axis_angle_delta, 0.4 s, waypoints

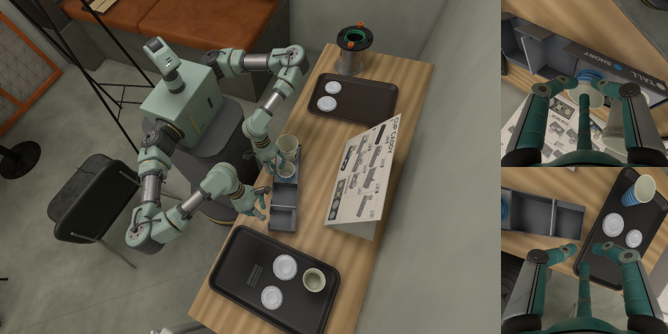R 485 -268 211, 41 0 -91, 0 -100 0, 28, tips 0 -22 147, 19 11 146, -19 11 146. L 438 -46 109, 35 -14 -93, -85 36 -38, 24, tips 0 20 146, 17 -10 146, -18 -10 146. Base. Camera 706 -468 1130, -32 33 -89, 88 45 -15

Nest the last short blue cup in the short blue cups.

right position: 1.2 -0.7 -0.4; gripper: 2.9; thumb: 0.0 -0.1 0.0; index: 0.0 0.0 0.0; middle: -0.1 0.1 0.0
left position: 0.0 0.0 1.3; gripper: 2.5; thumb: 0.0 0.0 0.0; index: 0.1 0.0 0.0; middle: 0.0 0.0 0.0
base: 0.0 0.0 0.0
